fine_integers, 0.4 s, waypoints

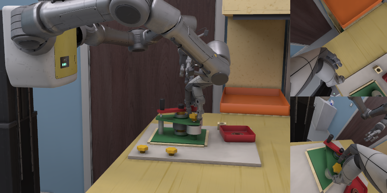R 597 -67 113, 0 2 -100, -51 86 1, 29, tips 13 19 134, 16 82 135, 7 47 80, -11 43 71. L 548 288 188, 0 -71 -71, 0 -71 71, 30, tips 15 -27 135, 26 -74 136, 7 -74 135, -11 -43 71. Base. Camera 675 -1395 411, -18 97 -18, 98 18 0
59686,-6736,11256,-8373,30238,247,2941,1340,1919,13431,1612,8229,13530,696,4729,7975,-1074,4313,7072,54799,28848,18799,23557,38,21,3029,1471,-2738,13452,2576,-7387,13557,703,-7387,13512,-1078,-4333,7090,0,0,0

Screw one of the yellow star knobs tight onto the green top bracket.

59747,-6616,11281,-21436,23139,236,2944,1344,1892,13432,1640,8266,13542,696,4746,7924,-1074,4312,7165,54790,28917,18787,23542,36,16,3031,1471,-2771,13464,2574,-7393,13555,701,-7378,13545,-1080,-4388,7031,19,5,1
